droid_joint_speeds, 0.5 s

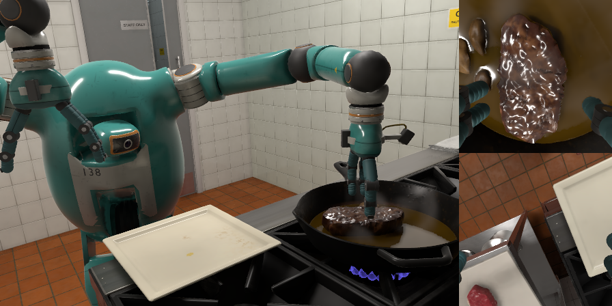R joints 110 45 -67 93 107 -101 -16, 439 -48 1117, 0 0 -100, 0 100 0, 126, tips 0 -75 146, 12 74 147, -12 74 147. L joints 82 83 -72 74 -80 87 -11, 500 492 982, 0 -1 -100, 94 -34 0, 88, tips 0 53 146, 12 -51 147, -12 -51 147. Torso joints 474. Camera 1096 126 1266, -95 18 -26, 21 97 -8

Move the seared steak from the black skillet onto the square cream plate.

[0.00, 0.00, 0.00, 0.00, 0.00, 0.00, 0.00, 0.00, 0.000, 0.000, 0.000, 0.000, 0.000, 0.000, 0.000, 0.000, 0.000, -0.11, -0.03, -0.02, 0.02, -0.02, -0.13, 0.00, 0.29, 0.000, 0.000, 0.000, 0.000, 0.000, 0.000, 0.000, 0.000, 0.000, 0.000]
